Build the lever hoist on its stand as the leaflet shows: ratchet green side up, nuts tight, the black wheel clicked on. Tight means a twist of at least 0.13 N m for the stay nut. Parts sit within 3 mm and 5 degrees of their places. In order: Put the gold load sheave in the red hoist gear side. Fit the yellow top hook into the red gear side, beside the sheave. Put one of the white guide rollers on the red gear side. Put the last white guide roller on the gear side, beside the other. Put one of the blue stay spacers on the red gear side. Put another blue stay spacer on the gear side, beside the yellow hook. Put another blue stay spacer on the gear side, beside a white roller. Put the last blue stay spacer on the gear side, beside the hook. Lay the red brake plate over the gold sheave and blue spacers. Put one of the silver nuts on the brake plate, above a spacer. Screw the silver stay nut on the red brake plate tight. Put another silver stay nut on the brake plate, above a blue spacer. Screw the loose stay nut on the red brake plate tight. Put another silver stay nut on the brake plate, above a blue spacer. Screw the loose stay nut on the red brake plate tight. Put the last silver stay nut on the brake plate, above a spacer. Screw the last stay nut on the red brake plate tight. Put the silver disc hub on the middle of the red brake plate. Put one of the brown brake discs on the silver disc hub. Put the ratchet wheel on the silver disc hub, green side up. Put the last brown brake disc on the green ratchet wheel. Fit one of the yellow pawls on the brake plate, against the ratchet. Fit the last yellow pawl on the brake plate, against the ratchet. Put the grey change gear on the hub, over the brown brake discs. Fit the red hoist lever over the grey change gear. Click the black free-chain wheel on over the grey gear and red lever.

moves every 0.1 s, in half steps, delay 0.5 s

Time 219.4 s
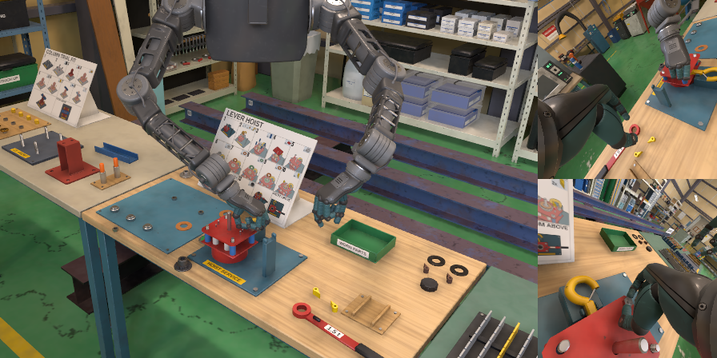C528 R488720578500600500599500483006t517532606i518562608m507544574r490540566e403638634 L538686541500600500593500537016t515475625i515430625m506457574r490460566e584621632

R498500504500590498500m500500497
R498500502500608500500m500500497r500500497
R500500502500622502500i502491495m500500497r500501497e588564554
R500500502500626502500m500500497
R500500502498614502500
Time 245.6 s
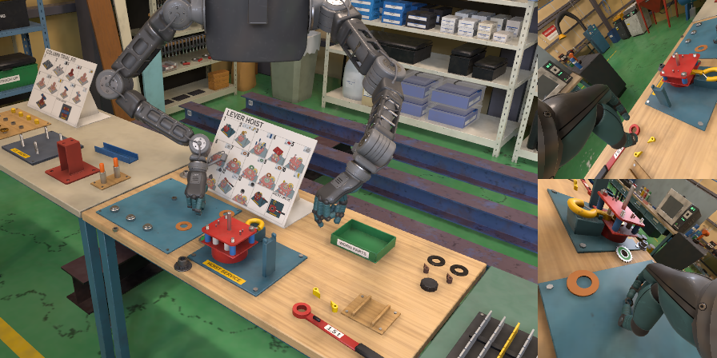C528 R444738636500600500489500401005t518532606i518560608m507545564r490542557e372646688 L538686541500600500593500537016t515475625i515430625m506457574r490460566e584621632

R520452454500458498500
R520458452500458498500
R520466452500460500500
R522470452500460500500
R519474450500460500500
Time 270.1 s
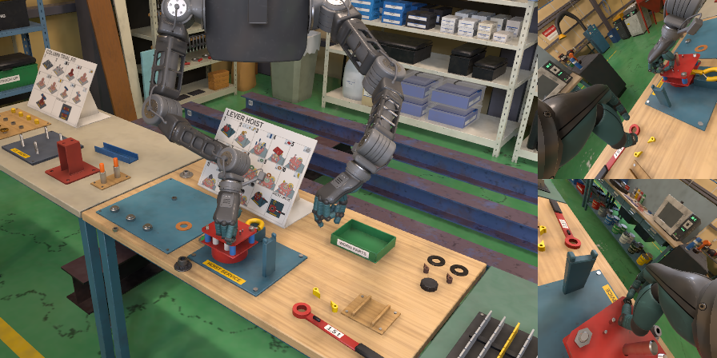C528 R474719564501600500478500402005t518533606i518561608m507545563r490543556e416658654 L538686541500600500593500537016t515475625i515430625m506457574r490460566e583620632

R500498498500398498500i500503500m500500501
R502500498500408498500t500499499i500501499m500499505r500499504
R500498496500416498500t499499500i499500499m500498507r500498506
R500500498500422500500m500498508r500498506
R502498498500424500500m500500506r500499505e508460453
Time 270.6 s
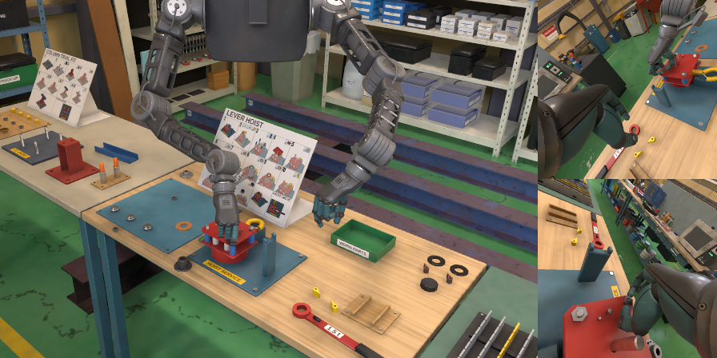C528 R474720564499600500522501403011t518529607i518565608m507545563r490543556e408656652 L538686541500600500593500537016t515475625i515430625m506457574r490460566e584621632

R502498498500424500500r500500504
R502498498502424498500
R504498500502422498500m500500501
R504498500500424498500
R502498498500428500500t500503500i500497500
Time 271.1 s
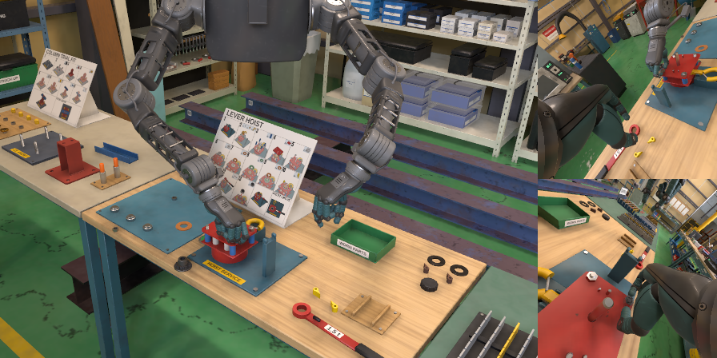C528 R474720564499600500583501444012t518528606i517567608m507543571r490540563e399643641 L538686541500600500593500537016t515475625i515430625m506457574r490460566e584621632

R502500500500446502500t500505500i500495500
R502498500500468500500i501495500
R498500500500490502500i501495500
R498502500500508502500i501495500
R498502500500540502500t500501500i500500499
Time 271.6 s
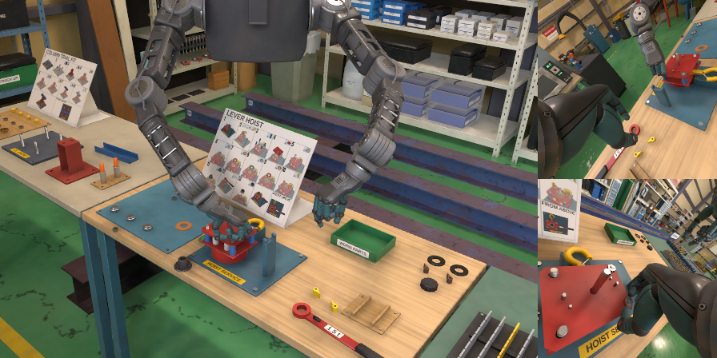C528 R475720564501600500600499506012t517528606i517567608m507544574r490540566e410639632 L538686541500600500593500537016t515475625i515430625m506457574r490460566e584621632

R494504501500572500500t500500499i500498498e413520538
R494502501500590500500t501503498i501495497m500500498r500500498
R496502502500586498500t501505497i501491496m500500497r500500497
R496500502500580498500m500500497r500500497e448526547
R496500504500576498500t500506498i501491496m500500497r500500497
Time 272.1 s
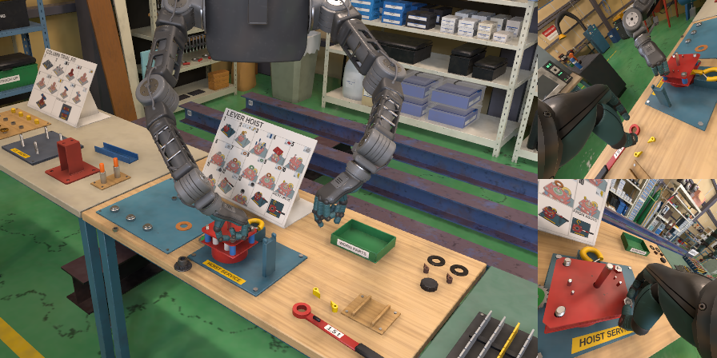C528 R476719563500600500598500521005t517532606i518561608m507544574r490540566e419636628 L539686541500600500593500537016t515475625i515430625m506457574r490460566e584621632

R498500504500576498500m500500497r500500497e482534546
R498500504500576498500m500500497r500500497
R498502504500576500500m500500497r500500497
R498500504498582500500i502490495m500500497r500501497
R500500502498596500500
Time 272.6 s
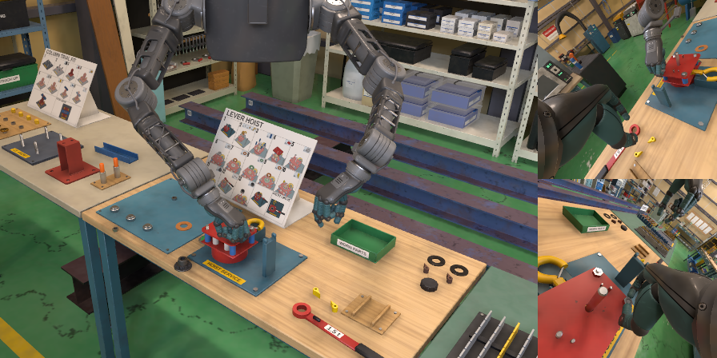C528 R475720563499600500588501453005t518533605i518562608m507544571r490541563e401641637 L538686541500600500593500537016t515475625i515430625m506457574r490460566e584621632

R498500502498604500500t500504498m500500497r500501498
R498500502500594500500e573538525
R498500502498574500500
R500500502498548500500m500501499r499501499
R500500502500524500500t500504499i501494497r500501500
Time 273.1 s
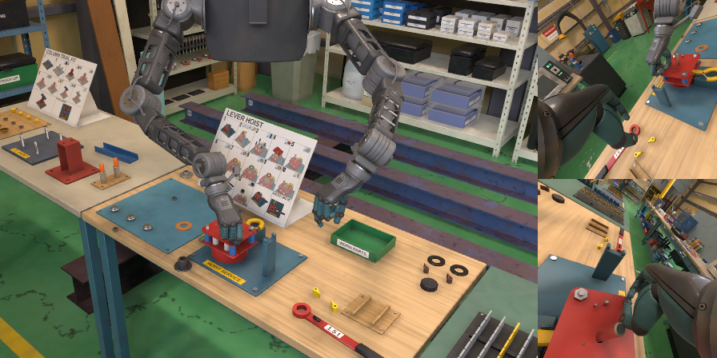C528 R474719564500600500539500408004t518534605i518562608m507544566r490541558e402650648 L538686541500600500593500537016t515475625i515430625m506457574r490460566e584621632

R500502500500502500500t500501500i500499500m500500501r500500501
R500502500500478502500t500498500i500502500m500499501r501499501
R500502500500434502500t500496500i500504500r500499500
R500502498500398500500t500494502i500505500e414464478
R498500498500390500500t500497500
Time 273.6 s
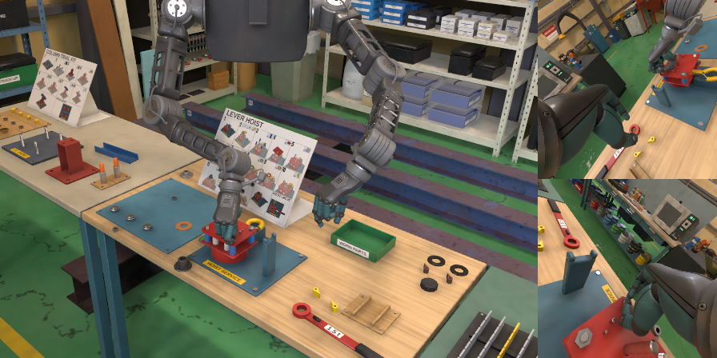C528 R474720564500600500477500403005t518533606i518561608m507544563r490542556e417659655 L538686541500600500593500537016t515475625i515430625m506457574r490460566e584621632

R500498498500398498500m500500502r500500502
R504500500500408498500m500500505r500499505
R500500498500416498500i500500499m500500506r500499505
R498498496500422498500t499500500m499500506r500499506
R500498496500426498500m499500505r500500505
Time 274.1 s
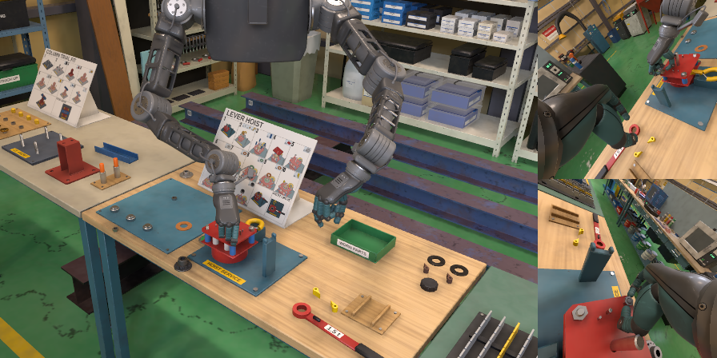C528 R474720564499600500524500403012t518528607i518566609m507544564r490542556e408656653 L538686541500600500593500537016t515475625i515430625m506457574r490460566e584621632

R502498498500424500500t500500501
R504498500500422500500m500500502
R504496498500422498500
R502498498500426500500
R502500498500430500500t500505500i500495500
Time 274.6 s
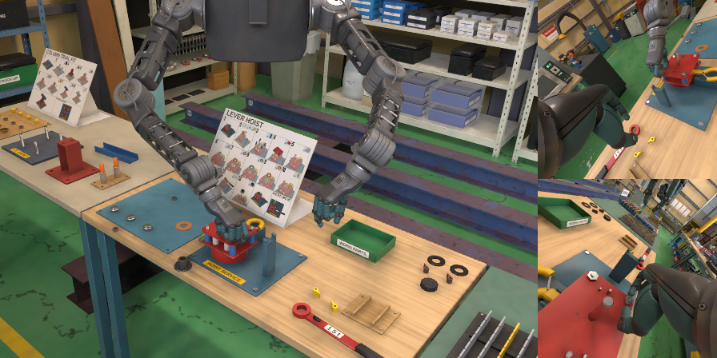C528 R474720564499600500584500445012t517528606i518566608m506543571r490540563e399643641 L538686541500600500593500537016t515475625i515430625m506457574r490460566e584621632

R502500500500448500500
R502498500500470500500i500495500
R498500500500488502500i500495500
R498500500500496502500t500497499i500499499
Rt500500498i501496497m500500499r500500499
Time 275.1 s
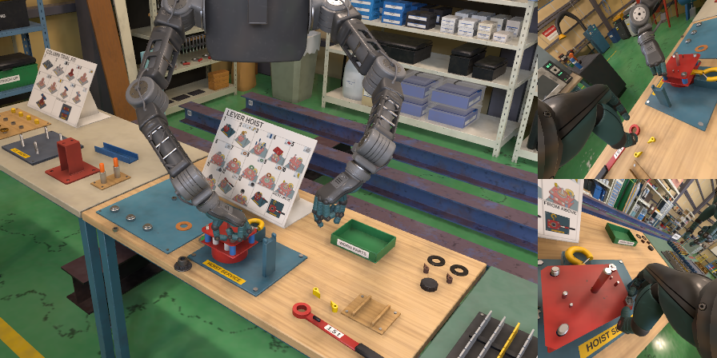C528 R475720564500600500600500507012t518528607i518566608m506543574r490541566e411639633 L538686541500600500593500537016t515475625i515430625m506457574r490460566e584621632

Rt500504497i501494496m500500497r500500497
Rt501506498i502492497m500500497
Ri501493497m500500497r500500497
R498502498500518500500t501506498i502491496m500500497r500500497e474502506
R496502500500554500500i501491496m500500497
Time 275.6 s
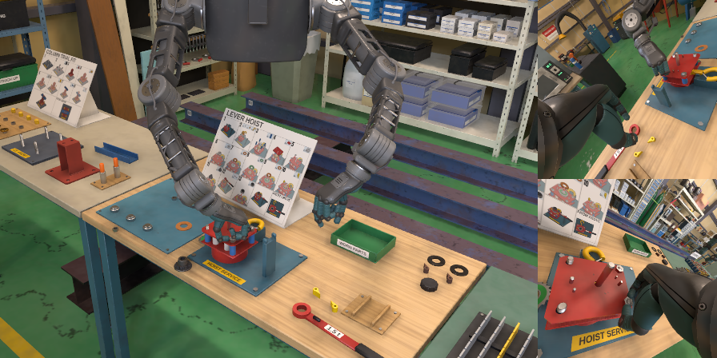C528 R475720564500600500596500527007t517531606i518562608m506543574r490541566e420636628 L539686541500600500593500537016t515475625i515430625m506457574r490460566e584621632

R494502501500584500500m500500497r500500497
R494502503500592500500m500500497
R496502502500584498500m500500497r500501497e438524548
R496502502500578498500e460530548
R496502502500576498500m500501498r500501498
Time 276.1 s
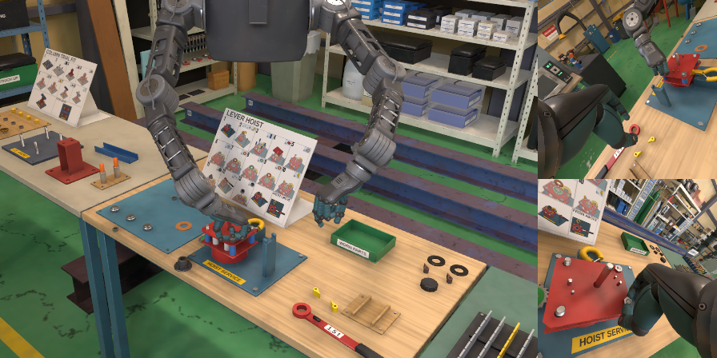C528 R476720563500600500598500519004t518533605i519561608m506543569r490541561e419636628 L539686541500600500593500537016t515475625i515430625m506457574r490460566e584621632

R496502502500576498500
R496502502500574498500
R498502502500578500500m500501499r500501499
R498502502500590500500
R498500502500604500500
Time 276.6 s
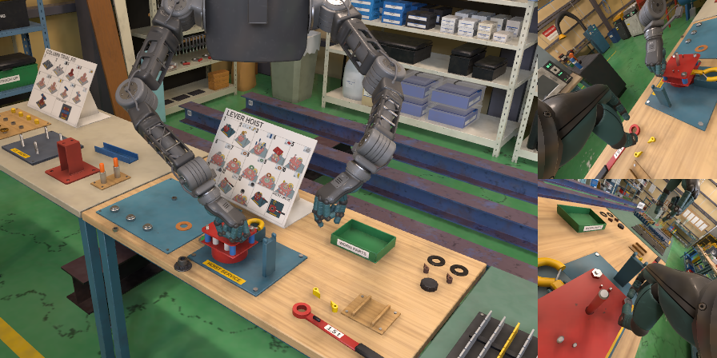C528 R475720563499600500586501449004t518533605i518561608m506544565r490542557e401642639 L539686541500600500593500537016t515475625i515430625m506457574r490460566e584620632

R496500502498602500500
R496500502498592500500
R498500500498566500500
R498500500500538500500t499505498i502492496
R498500500500510500500t500502499i501497498
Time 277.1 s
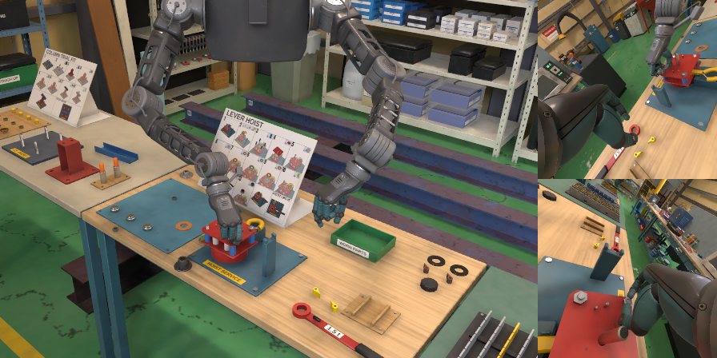C528 R475720564500600501533501406005t519533605i518561608m506545563r490543555e403651649 L538686541500600500593500537016t515475625i515430625m506457574r490460566e584620632

R498502500500492502500t500499500i500501500
R498502500500452502500t500497501i499503500e453488492
R500502498500410500500t500495501i499505500
R498500498498390500500t500496500
R500498500500394498500i500503500m500499502r500499502
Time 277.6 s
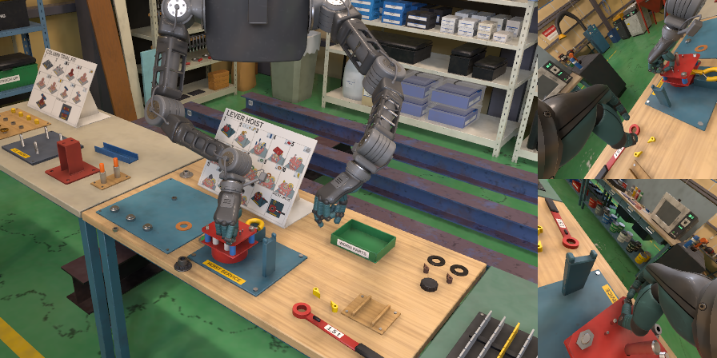C528 R474720564501600500476500403005t519533606i518561608m506545563r490543555e418659655 L539686541500600500593500537016t515475625i515430625m506457574r490460566e584620632

R502498500500404498500t499499500m500499505r500499505
R500498498500414498500m500500506r500498506
R500500498500420498500m500500506r500498506
R502500498500424500500m500499505r500499505
R502498496500424500500i500499499m500499504e522468454
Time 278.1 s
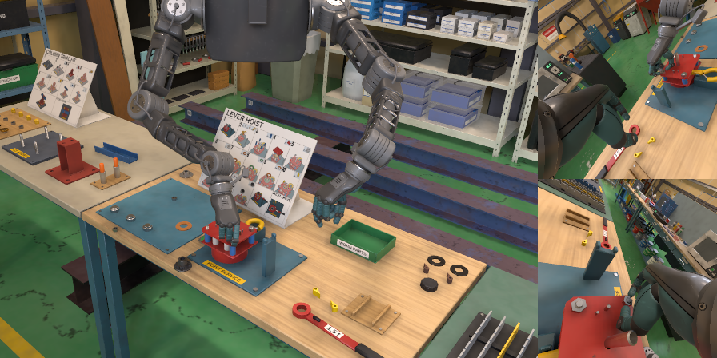C528 R474720564499600500534500406012t519528606i517566608m506545563r490543555e406655652 L538686541500600500593500536016t515475625i515430625m506457574r490460566e584621632

R504498498502422500500r500500502
R504496498502420498500m500500502
R504498500500422498500m500500501r500500501
R504500500500426500500t500501500i500499500
R502498500500442500500t499505500i500495500
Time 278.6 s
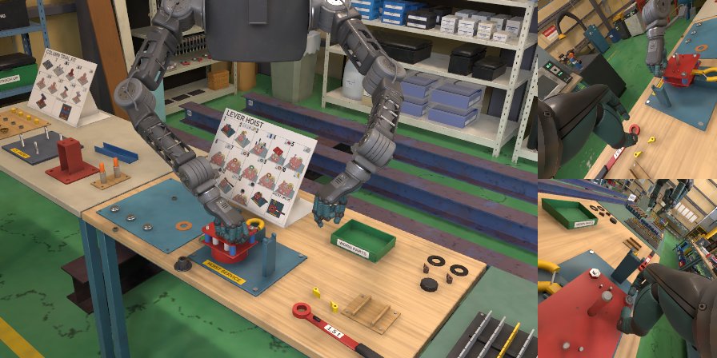C528 R474720564499600499587501452013t518528606i518567608m506544572r490540564e400643641 L538686541500600500593500537016t515475625i515430625m506457574r490460566e584621632

R502498500500462500500
R498500500500486500500t500504500i501495500
R500500500500504502500i500499500
R498502500500532502500i500501500
R496502500500566502500t500498499i500498499
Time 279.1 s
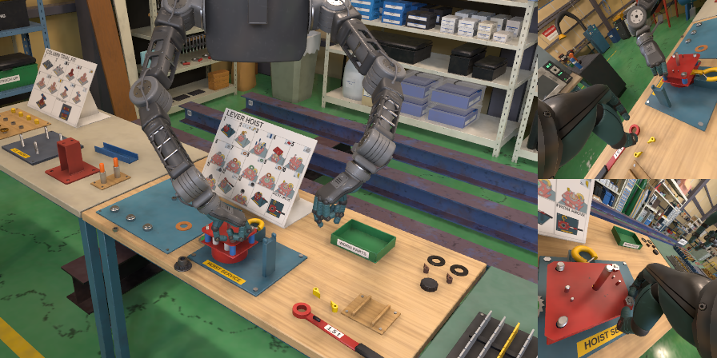C528 R475720564500600500599500515012t518528606i518566608m506543574r490540566e414638631 L538686541500600500593500537016t515475625i515430625m506457574r490460566e584621632

R496502502500588500500t500501499i501495498m500500499r500500498
R498502502500588498500t501504498i502492497m500500497r500500497e425526551
R496500500500580498500t501506497i501491496r500500497e448526547
R496500500500576498500t501506497i501491496m500500497r500500497
R496500502498576500500m500500497r500500497
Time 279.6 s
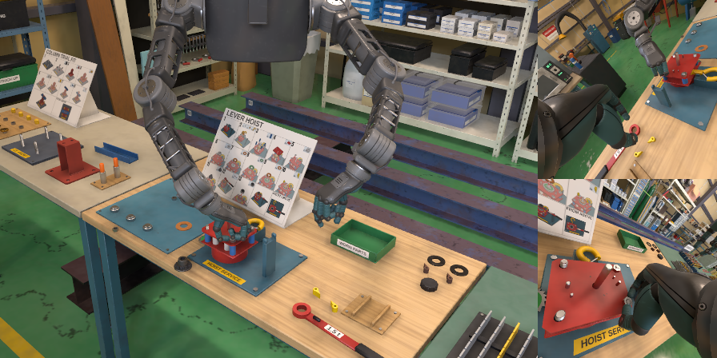C528 R475720563499600500599501512006t517533606i518563608m506543574r490540566e417637629 L539686541500600500593500537016t515475625i515430625m506457574r490460566e584621632

R496500502498576500500m500500497r500500497
R498500502500578498500t500506498m500500497r500500497
R498500502500584498500
R498500502500596500500i502490495m500500497r500501498
R498500502500604500500
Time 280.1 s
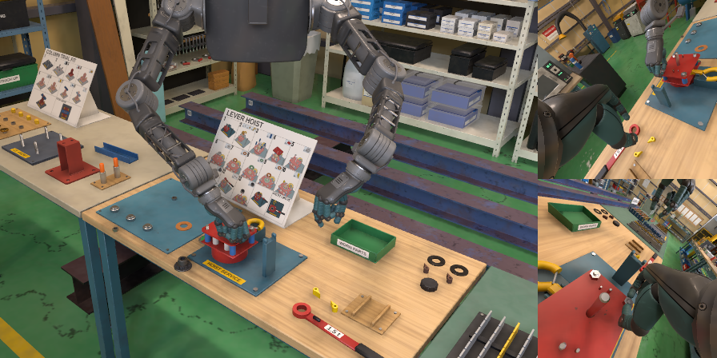C528 R475720563500600501583501444005t518532605i518562608m506543570r490540562e401644640 L539686541500600500593500537016t515475625i515430625m506457574r490460566e584621632

R498500502498596500500m500500497r500501498
R498500502498576502500
R498500500498550502500
R498500500500526502500t500504499i501494497m500501499r500501500
R500502500500504502500t500501499i500498499m500500501r500500501
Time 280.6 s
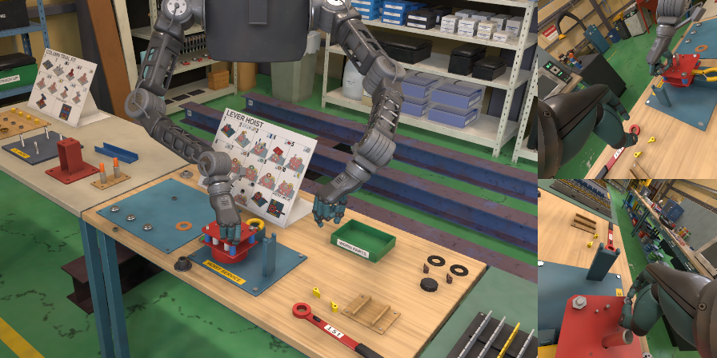C528 R474720564500600501524501403005t518533606i518562608m506544566r490541558e404653651 L538686541500600500593500537016t515475625i515430625m506457574r490460566e584621632

R500502500500482502500t500499500i500502500m500500501
R500504500500438500500t500496501i500504500
R500502500500402500500t500495500i500505500e414466478
R496500498500390500500t500497500
R500498496500398500500m500499502r500499502
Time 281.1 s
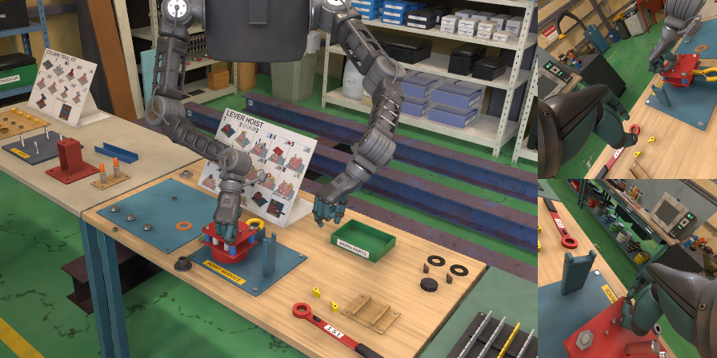C528 R474720564500600500476500403005t518532606i518561608m506544563r490542556e418660656 L538686541500600500593500537016t515475625i515430625m506457574r490460566e584621632

R502500498500406498500m500500506r500499505
R502498498500414498500t499500500m500500506r500499506
R498498498500420498500m500500506r500500505
R502498498502422500500m500500504r500500504
R502500498502422500500m500500503
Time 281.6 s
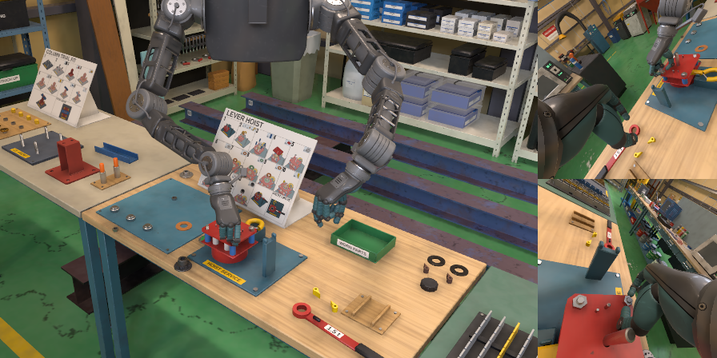C528 R474720564499600500539500408012t518528606i518566608m506544564r490542557e405654652 L538686541500600500593500536016t515475625i515430625m506457574r490460566e584620632

R504498498500420498500
R504498498500420498500
R504498500500422500500
R504498498500430500500t500505501i500494500
R500498500500450500500
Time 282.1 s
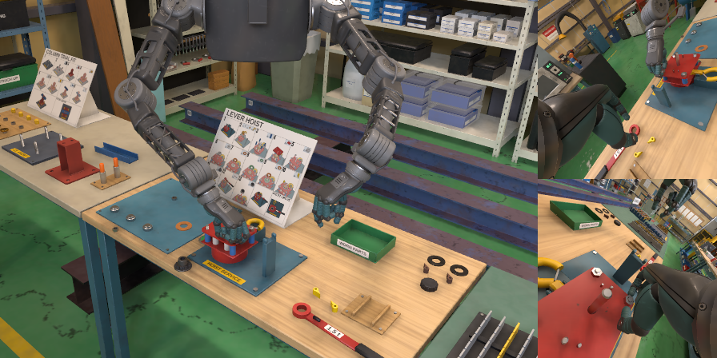C528 R474720564499600500590501456012t517528606i518566608m506543573r490540565e400643640 L538686541500600500593500537016t515475625i515430625m506457574r490460566e584620632

R500500500500472500500i500494499
Rt500501500i500500499
Rt501499499i501496498
R498500500500500502500t500502497i501493497m500500497r500500497
Rt501505497i502491496
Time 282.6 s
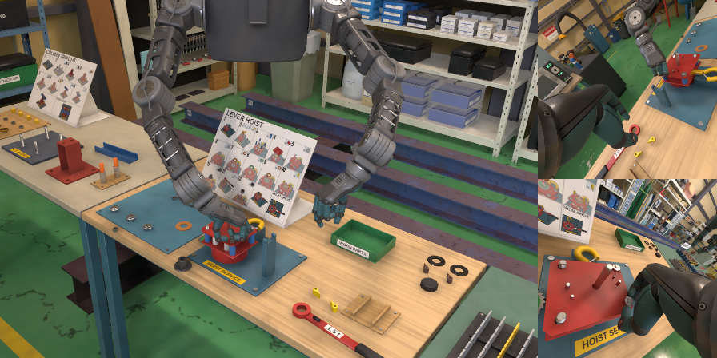C528 R475720563501600500598499519008t517531606i518563609m506543574r490540566e416638630 L538686541500600500593500537016t515475625i515430625m506457574r490460566e584620632

Rm500500497r500500497
R496502498500520500500t501507498i502491496m500500497r500500497
R494502501500558500500m500500497e421522532
R494502503500588500500i501491496m500500497r500500497
R494502505500590500500m500500497r500501497
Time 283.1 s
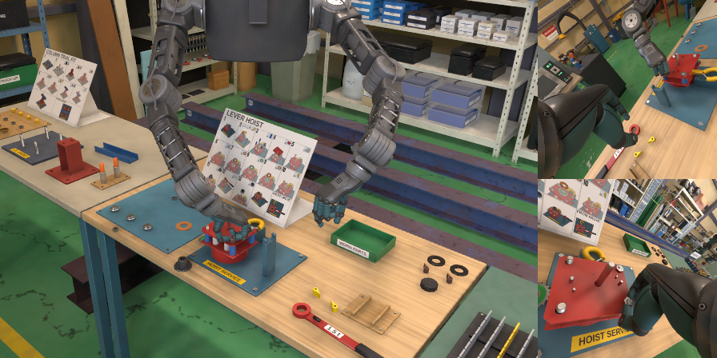C528 R476720564500600500596500527005t517532605i518561608m506543572r490541564e421636628 L539686541500600500593500537016t515475625i515430625m506457574r490460566e584620632

R494502505500582498500i501490495m500500497e436520544
R494502505500576498500m500500497r500501498
R496502504500574498500
R496502504500572498500m500501498r500501498
R498502504500572498500
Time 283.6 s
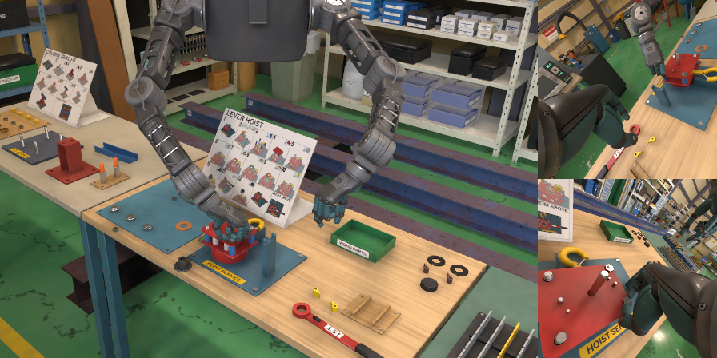C528 R475720563499600500599501486004t518533606i518561609m506543567r490541560e409639633 L538686541500600500593500537016t515475625i515430625m506457574r490460566e584621632

R498502504500576500500
R498502504500586500500
R498502504500598500500
R498500504498600498500
R498500502498594500500
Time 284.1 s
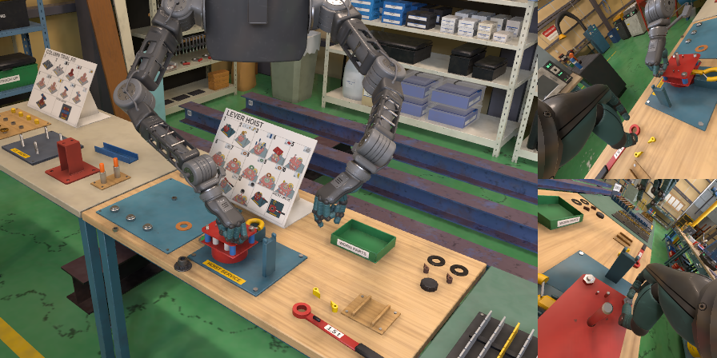C528 R475720563500600500571500430004t518533606i518561609m506544563r490542556e399644642 L538686541500600500593500537016t515475625i515430625m506457574r490460566e584620632

R498500502498570500500e559520510
R498500502500542500500t499505498m500501500r500501500
Rt500503499i501495498
R500502500500498502500t500501500i500501500m500499500r500499500
R500502500500462502500t500498500i499503500m500499500r500499500
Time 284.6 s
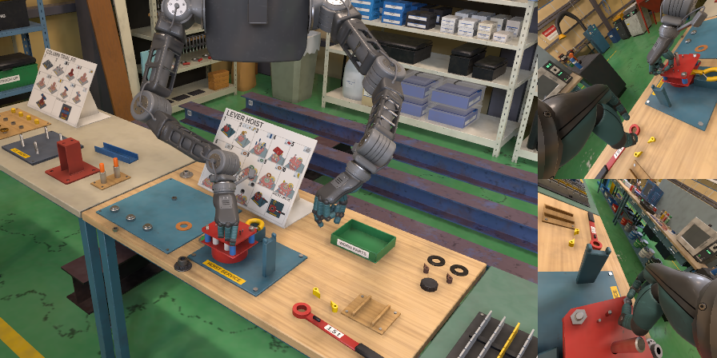C528 R474720564501600500502500400004t518533606i518561609m506544563r490543556e408655652 L539686541500600500593500537016t515475625i515430625m506457574r490460566e584620632

R500502500500416500500t500495500i499505500
R498502498500392500500t500494501i500506499m500500503r500499503
R500498498498394500500t500497500i500504499m500500506r500499505e422448459
R502498498500402498500t499499500i500501499m500499508r500498507
R500498498500412498500m500500506r500499506
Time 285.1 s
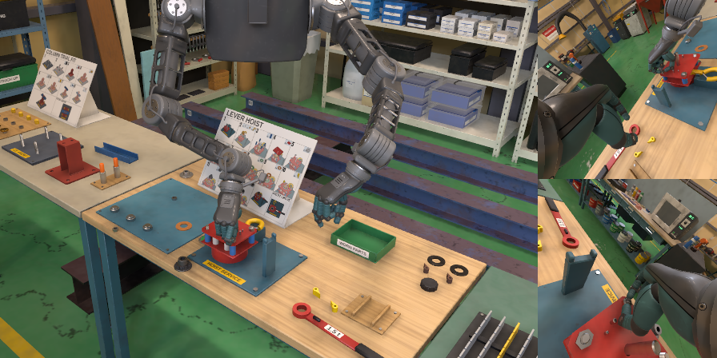C528 R474720564500600500480500402005t518533606i518561609m506544563r490543556e417658654 L538686541500600500593500537016t515475625i515430625m506457574r490460566e584620632

R500498496500420498500m500500505r500499505
R502498498500426498500
R502498496502426498500m500500502
R502498498502424500500
R504496498500422500500
